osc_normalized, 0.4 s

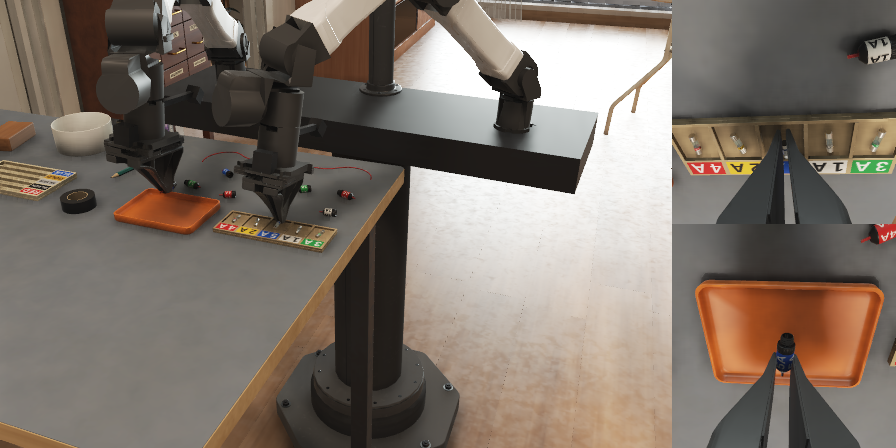R 502 -141 851, 13 -4 -99, 2 100 -3, 11. L 468 45 820, 23 -5 -97, -8 99 -7, 4. Camera 1266 514 1311, -79 -38 -48, -42 91 -1

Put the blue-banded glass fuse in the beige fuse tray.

[0.000, 0.000, 0.000, 0.000, 0.000, 0.000, 0.98, 0.000, 0.000, -0.012, -0.003, -0.005, 0.000, 0.50]
